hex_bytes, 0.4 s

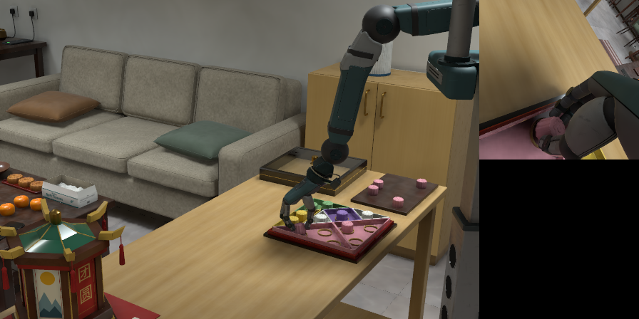R 179 789 1698, 13 99 -1, -99 13 6, 25, tips 16 26 124, 21 66 125, 4 66 126. Base. Camera 834, 0 33 94, 100 -1 0

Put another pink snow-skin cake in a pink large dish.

7D682982C800800800C17800800800800800800800800800800800800
